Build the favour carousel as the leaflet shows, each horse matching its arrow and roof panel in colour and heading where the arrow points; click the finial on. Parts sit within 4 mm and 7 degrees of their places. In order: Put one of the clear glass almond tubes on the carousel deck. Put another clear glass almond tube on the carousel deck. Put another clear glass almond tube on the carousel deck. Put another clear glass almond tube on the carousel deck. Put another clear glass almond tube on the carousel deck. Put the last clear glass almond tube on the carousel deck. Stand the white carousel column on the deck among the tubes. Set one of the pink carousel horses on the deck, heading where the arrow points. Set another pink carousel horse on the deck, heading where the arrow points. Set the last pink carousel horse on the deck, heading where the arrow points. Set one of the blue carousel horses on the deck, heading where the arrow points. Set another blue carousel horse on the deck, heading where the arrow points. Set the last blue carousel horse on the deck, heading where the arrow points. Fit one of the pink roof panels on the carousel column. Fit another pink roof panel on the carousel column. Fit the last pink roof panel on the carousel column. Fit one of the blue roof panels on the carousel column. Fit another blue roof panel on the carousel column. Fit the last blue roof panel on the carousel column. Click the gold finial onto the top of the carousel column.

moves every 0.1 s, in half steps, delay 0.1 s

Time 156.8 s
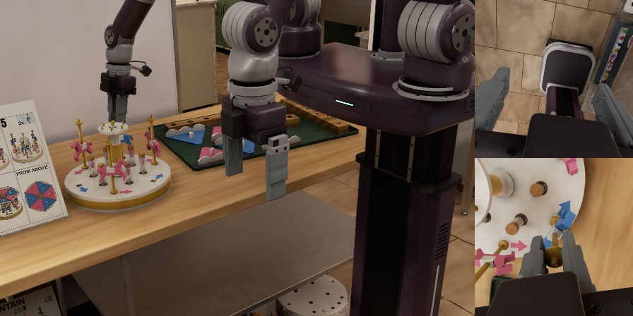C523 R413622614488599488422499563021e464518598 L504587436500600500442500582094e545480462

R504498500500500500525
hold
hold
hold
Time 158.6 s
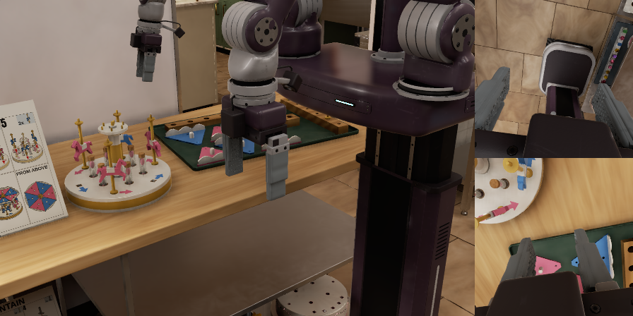C523 R433598638481598493461499592046e481496605 L504587436500600500442500582094e545480462

R588504596498558501500
R588508599501556502500
R587514597501556502500
R588520599501558502500
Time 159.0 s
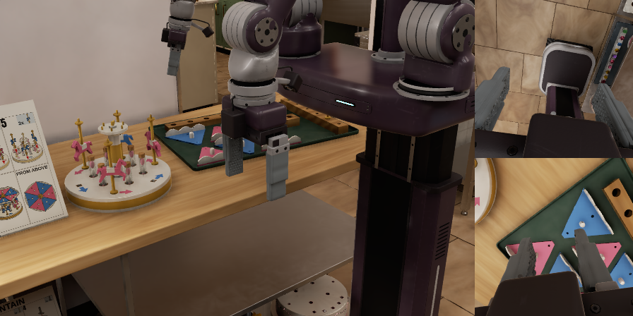C523 R452599660478598501502500600046e492497615 L504587436500600500442500582094e545480462

R588524599503558501500
R588526599503558501500
R589528598503558501500
R589526598504558502500
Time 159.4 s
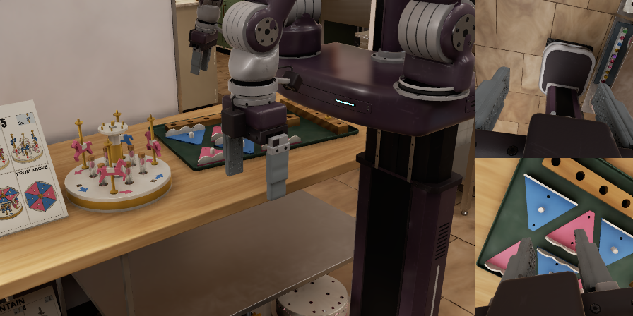C523 R470605681479597510544500590046e502503626 L504587436500600500442500582094e545480462

R589522598504558502500
R588518596503556501500
R581514589503552501500
R571510579504546500500
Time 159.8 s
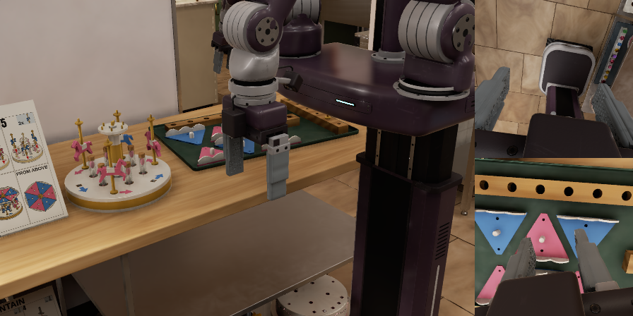C523 R489610703484597518577501563046e511514635 L504587436500600500442500582094e545480462

R551506553504532500500
R529502529503518501500
R512498512503508501500
hold
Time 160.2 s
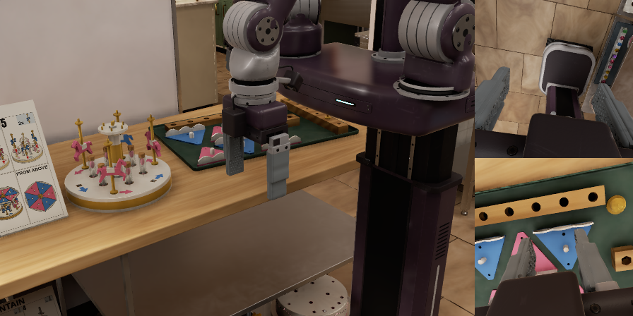C523 R498611713487597522589501546046e516523640 L504587436500600500442500582094e545480462

hold
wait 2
R499498498
hold
R499498498
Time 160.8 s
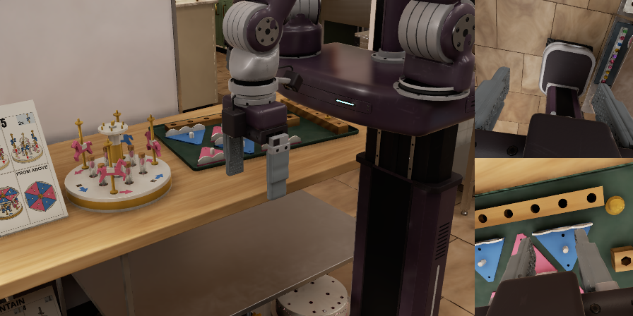C523 R498611713488597523589501546046e516523640 L504587436500600500442500582094e545480462

hold
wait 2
B493500500
B482500500
B470500500
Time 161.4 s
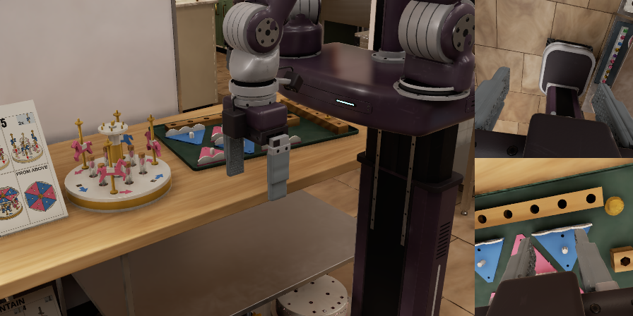C523 R499611714488597523589500546046e517523640 L505588436500600500442500582094e546480462

B459500500
B449500501
B443500501
B441500500
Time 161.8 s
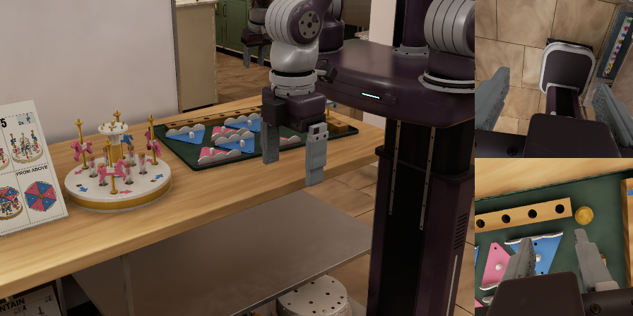C523 R515611726488597523589501546046e531524650 L522587448500600500442500581094e561480472

B440500500
B442499501
B447499501
B455500500
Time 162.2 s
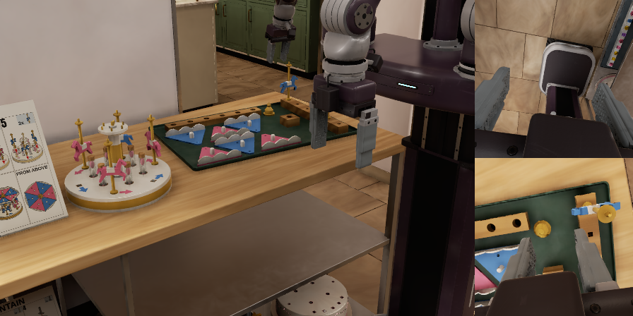C523 R536611741487597523589501546046e551523665 L543587463500600500442500581094e581480487

B465500500
B476500500
B489500500
hold
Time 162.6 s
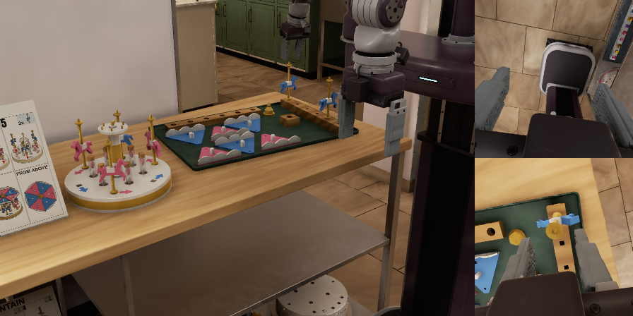C523 R547611749487597523589501546046e564523674 L555587471499600500442500581094e594480496

hold
hold
hold
hold
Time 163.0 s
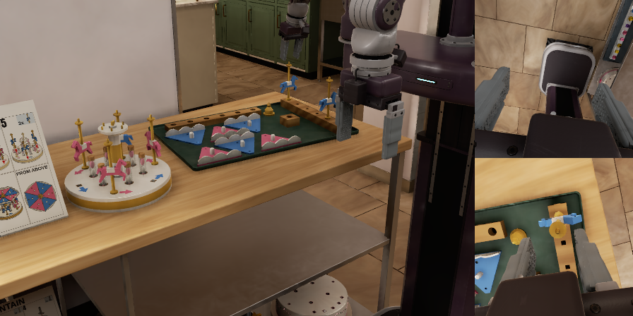C523 R546611748488597523589500546046e565523675 L553587470500600500442500581094e595480497

hold
hold
hold
R498506501
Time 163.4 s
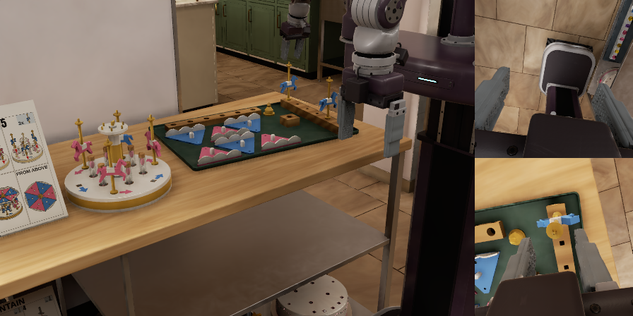C523 R547611748487597523589501546046e565523675 L554587471500600500442500581094e595480497

R498518504
R498534508502500499500
R497542511502500499497
R496538509
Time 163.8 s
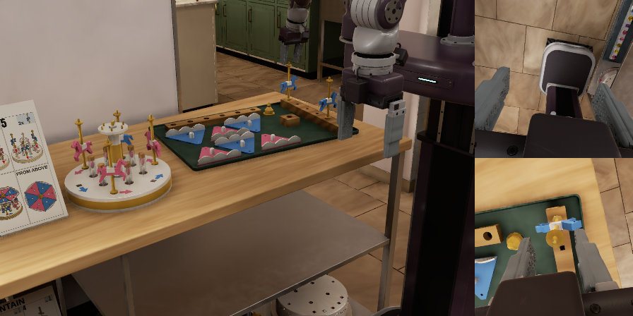C523 R546617750488597523589500546046e564528676 L554587471500600500442500581094e595480497

R497530507503500501494
R498520504
R498512501
R500504500
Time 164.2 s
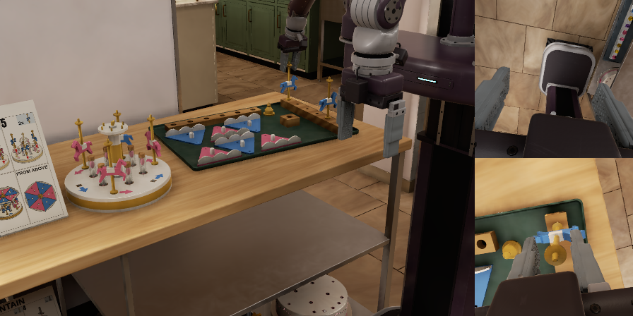C523 R545623752488596524589500546036e564537677 L554587471500600500442500581094e595480497

hold
R501498497
R501498497500500500475
hold
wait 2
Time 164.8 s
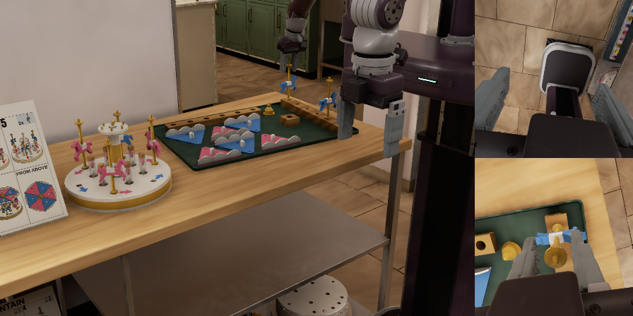C523 R545624752488596524589500546036e564538677 L554587471500600500442500581094e595480497

hold
hold
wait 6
R502486496
R502468496
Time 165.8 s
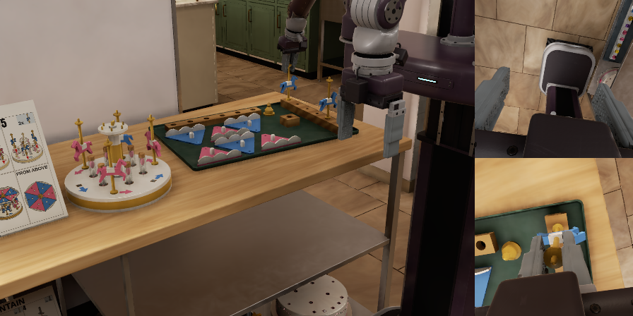C523 R545624752488596524589500546021e564538677 L554587471500600500442500581094e595480497

R501438497
R500414496
R489406478499496498500
R477416458499494498500
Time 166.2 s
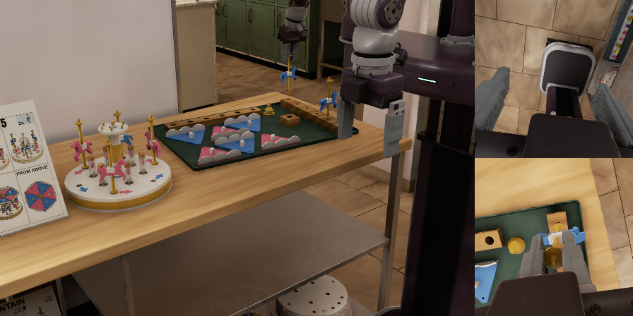C523 R545612752488596524589500546021e564527676 L554587471500600500442500581094e595480497

R458444430498492501500
R443472404498490501500
R434488390497488499500
R432496387497486499500
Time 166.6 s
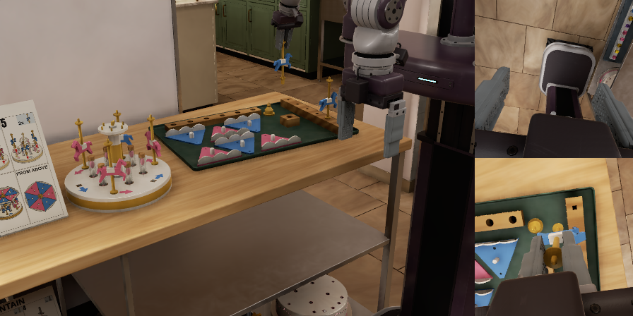C523 R537600738486596524586499551021e560507667 L554587471500600500442500581094e595480497

R432498387497486499500
R434498386498486501500
R434498386498486501500
R434498386496486500500
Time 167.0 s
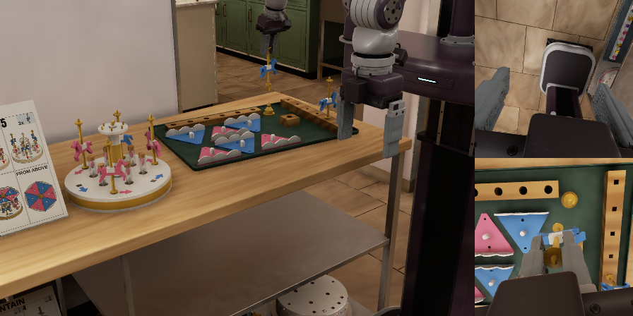C523 R522599713484596523580499559021e552496655 L554587471500600500442500581094e595480497

R432498387496486500500
R432498387498486501500
R434498386498486501500
R434498386498486501500
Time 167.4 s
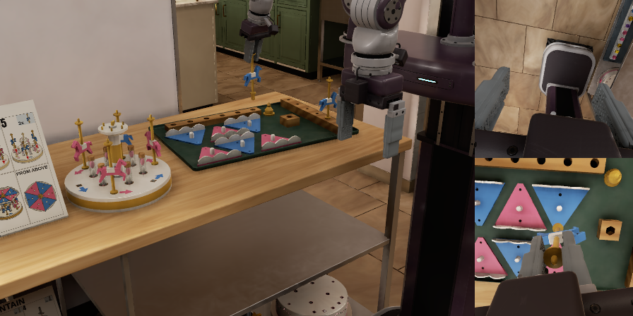C523 R507599689482596520574499567021e544490643 L554587471500600500442500581094e595480497

R432500387498486501500
R432500387498486501500
R434498386498486501500
R434498386497486502500
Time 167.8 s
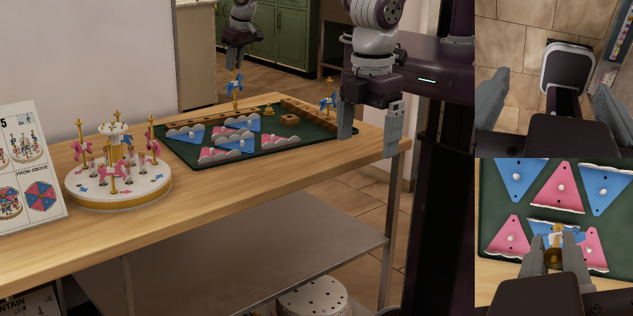C523 R492599664481596519567499574021e536487630 L554587471500600500442500581094e595480497

R434500386497486502500
R434500386498486501500
R434498386498484501500
R434498386498484501500
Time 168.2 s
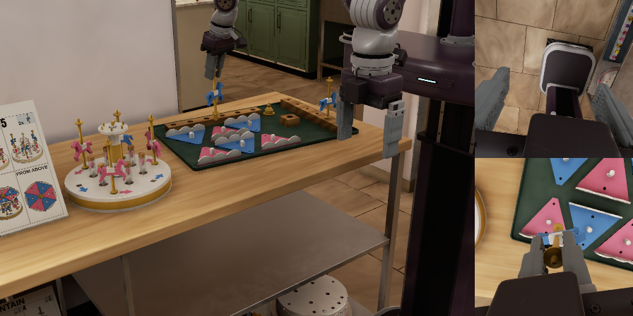C523 R478599640479596516559500581021e529488616 L554587471500600500442500581094e595480497

R434500386498486501500
R435500387498486501500
R435500387498486501500
R434502386497486502500
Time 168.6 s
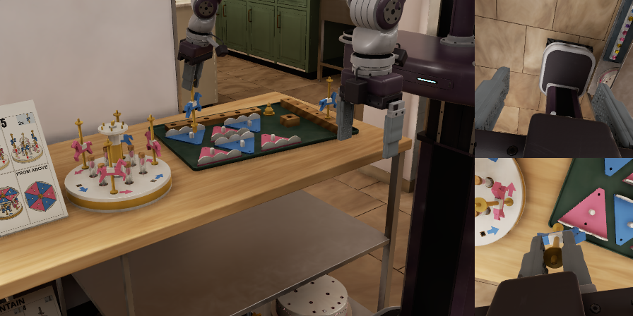C523 R463599615477596514550500586021e522492603 L554587471500600500442500581094e595480497

R433514388497488502500
R434528390498490501500
R439540394
R447546408499496503500
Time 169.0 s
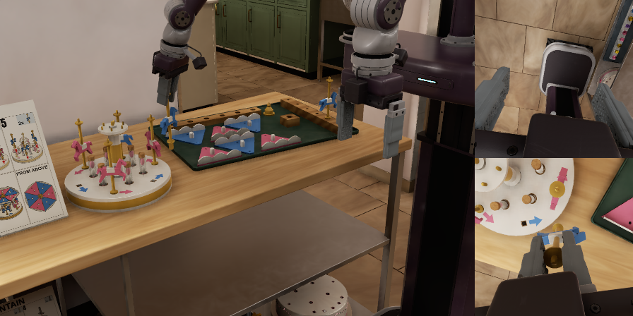C523 R448603591477597511543500590021e514502590 L554587471500600500442500581094e595480497

R465536437
R484518465
R494504485
hold
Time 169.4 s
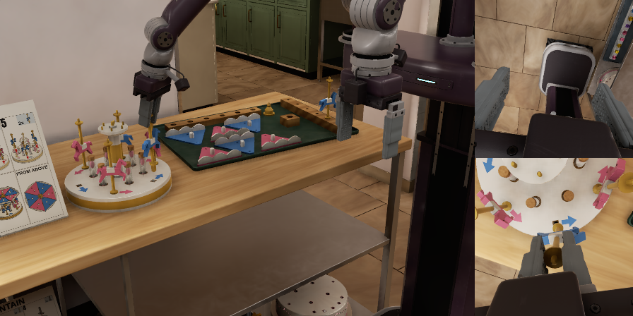C523 R440611576476596511541500591021e509514582 L554587470500600500442500581094e595480497

hold
hold
hold
hold
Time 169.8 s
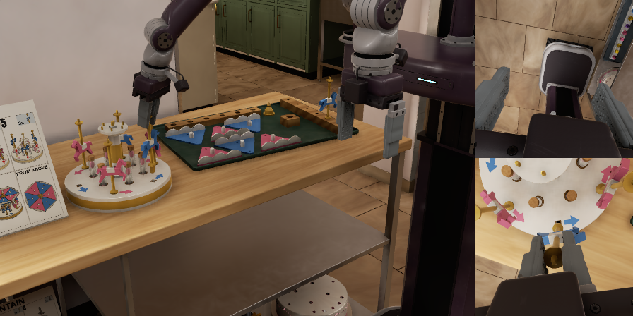C523 R439611576475596510541501591021e509515582 L554587471500600500442500581094e595480497

R504498502
hold
hold
hold
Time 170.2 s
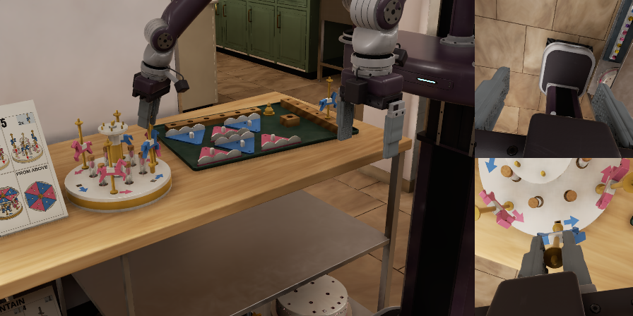C523 R439611576475596510541501591021e509515582 L554587471500600500442500581094e595480497

hold
R503502501
R503506501
R503508501
R502506499
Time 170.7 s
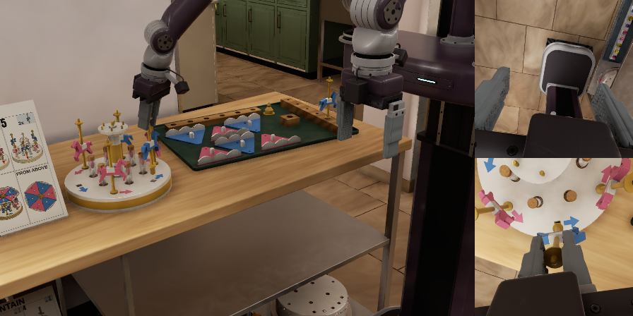C523 R439612576475596510541501591021e508515582 L554587471500600500442500581094e595480497

R502506499
R502508499
R503508501
R504508500
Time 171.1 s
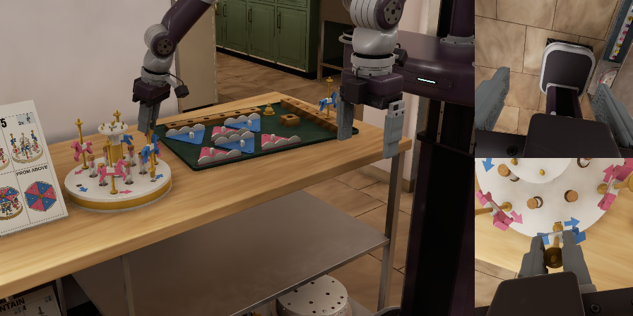C523 R439614576475596510541501591021e508517582 L554587471500600500442500581094e595480497

R504508500
R503508501
R503506501
R502506499
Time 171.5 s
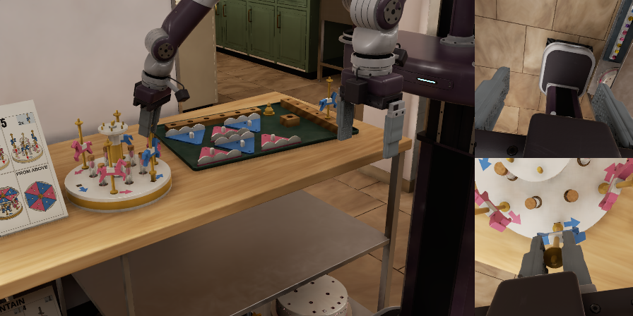C523 R439617576475596510541501591021e507519582 L554587471500600500442500581094e595480497

R503508501
R503508501
R503508501
R503508501
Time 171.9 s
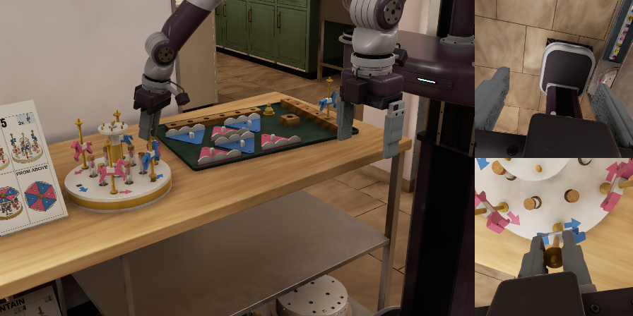C523 R439619576475596510541501591021e507520582 L554587471500600500442500581094e595480497

R503508501
R503508501
R503506501
R504506500
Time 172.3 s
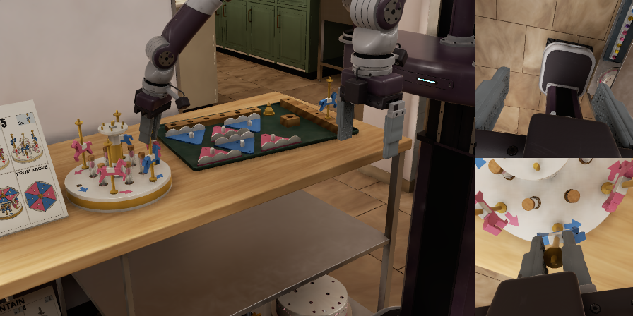C523 R439621576475596510541501591021e507522582 L554587471500600500442500581094e595480497

hold
hold
hold
R502500499499500498525
hold
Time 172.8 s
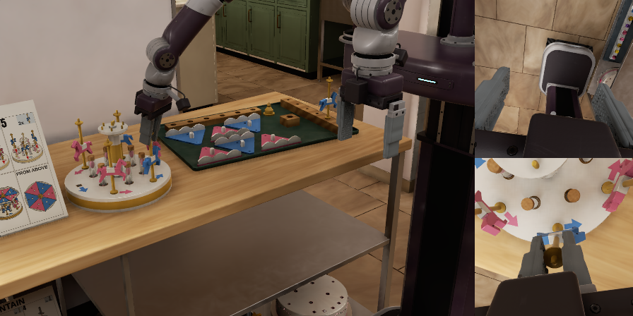C523 R439622576475596510541501591021e506523582 L554587471500600500442500581094e595480497

hold
hold
hold
hold
hold
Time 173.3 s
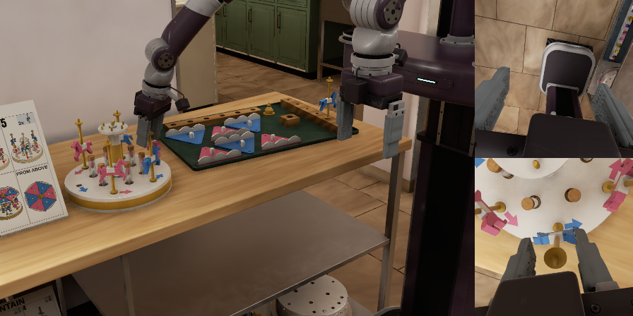C523 R439622576476597510541501591046e506523582 L554587471500600500442500581094e595480497

R503484501
R503468501
R501436502
R505410504
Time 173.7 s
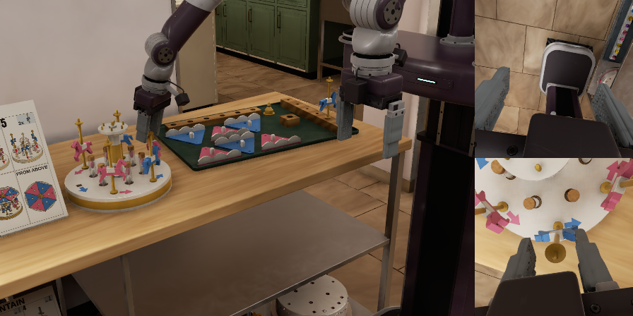C523 R439618576476597510541501591046e507521582 L554587471500600500442500581094e595480497

R517404513500502500500
R535418528499506498500
R561446552500510496500
R585476573499512494500
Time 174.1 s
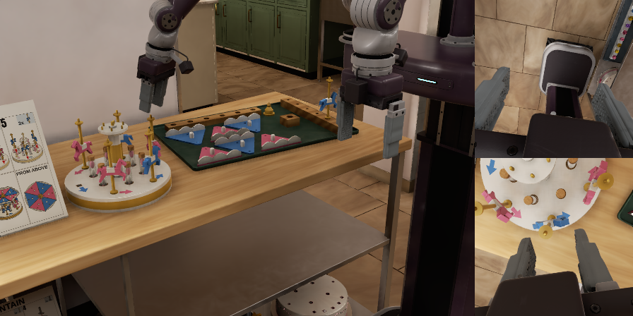C523 R444599581476597510544502590046e512505585 L554587471500600500442500581094e595480497

R597492584499514494500
R603496587499514494500
R606498588498516492500
R605498586498516492500
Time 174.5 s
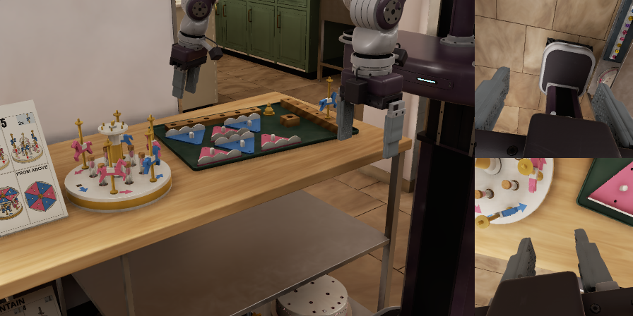C523 R465598599480598510553502585046e522492594 L554587471500600500442500581094e595480497

R603498587497514495500
R603498587497514495500
R606498588498516492500
R606498588498516492500e535474551 Le500502500
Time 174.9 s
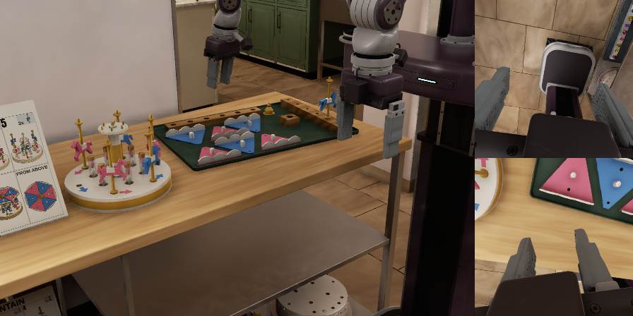C523 R487598619485598509562502579046e532484605 L554587471500600500442500581094e595480497

R605498586499514494500
R605500586499514494500
R603498587496516493500
R603498587496516493500
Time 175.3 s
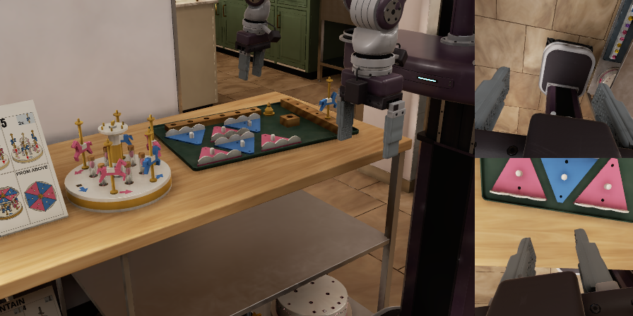C523 R509598638490599508570502572046e541479617 L554587471500600500442500581094e595480497

R603498587499514494500
R604498589499514494500
R606498588497516495500
R606500588497516495500
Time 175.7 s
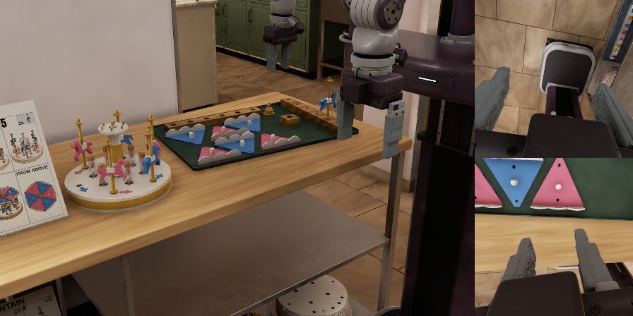C523 R531598657493600505577502563046e551478630 L554587471500600500442500581094e595480497

R605502586499514494500
R603506587499514494500
R603522587496516493500
R602538586496516493500
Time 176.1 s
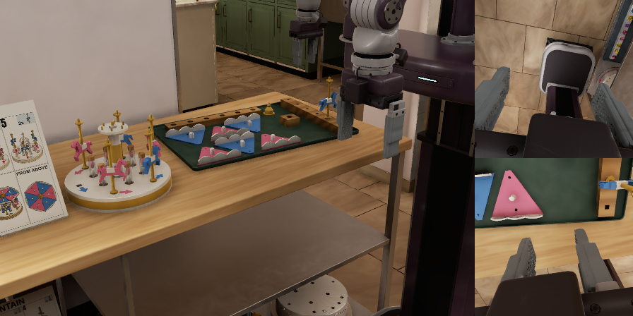C523 R553599677496600502584502554046e564480642 L554587471500600500442500581094e595480497

R596550578499514494500
R585552568500512496500
R561538547500508496500
R533520524
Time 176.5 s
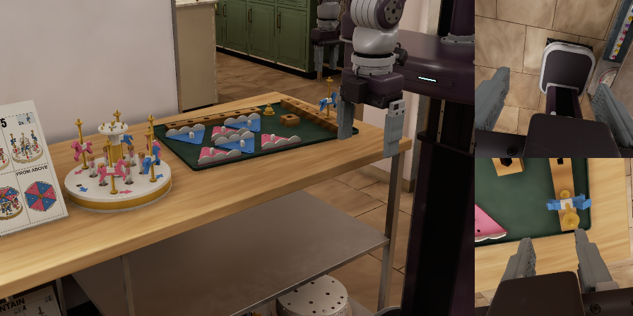C523 R572610693499600499589502546046e574492657 L554587471500600500442500581094e595480497

R514506508
hold
hold
R500500500
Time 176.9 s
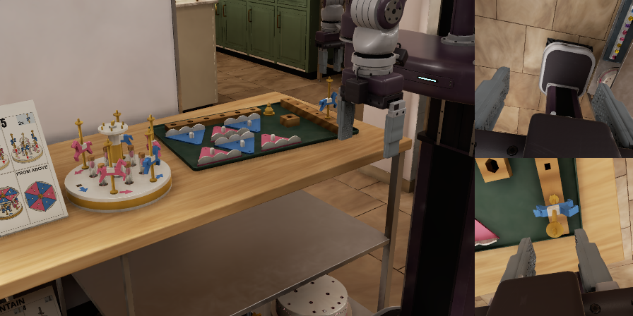C523 R574611695500600499589500545046e576495660 L554587471500600500442500581094e595480497

hold
R502508499
R502518499
R503534501503500501500
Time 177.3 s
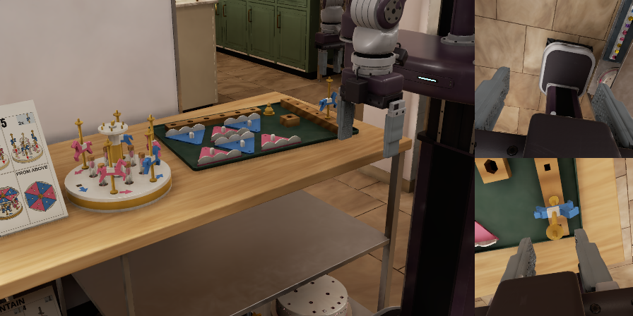C523 R574613695500600499589500545046e576496660 L554587471500600500442500581094e595480497

R502544503503498501497
R501540502
R502530499503500501493
R501520497
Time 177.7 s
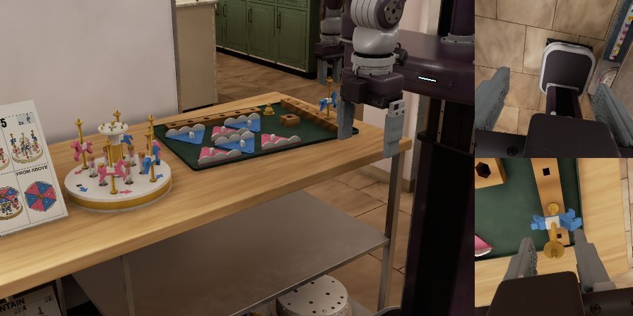C523 R574622696500600500589500546035e576502664 L554587471500600500442500581094e595480497

R501512497
R501506497500500500500
hold
hold
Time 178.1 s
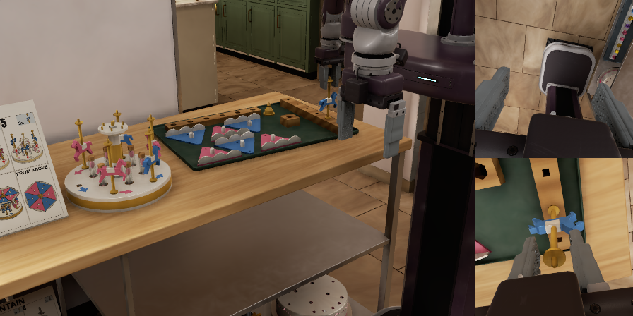C523 R575625696500600501589500546036e576505665 L554587471500600500442500581094e595480497

R502498499500500500476
hold
hold
hold
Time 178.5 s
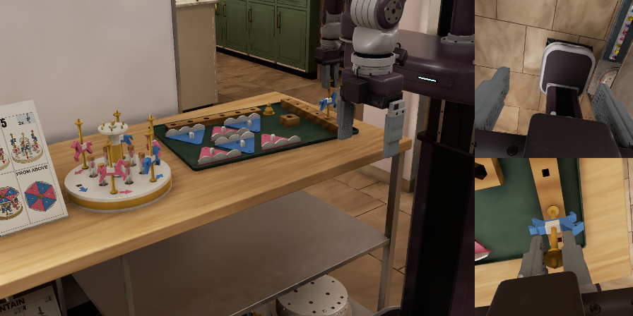C523 R575625696500600501589500546021e576505665 L554587471500600500442500581094e595480497

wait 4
R501498497
R500498496
hold
hold
hold
R502488499
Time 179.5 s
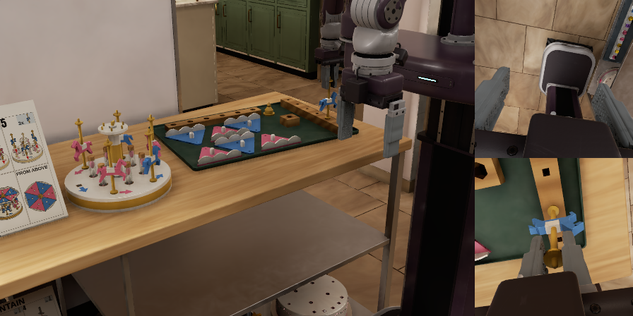C523 R574625696500600501589500546021e576505665 L554587471500600500442500581094e595480497

R502474499
R501458497
R501448497
R501456497
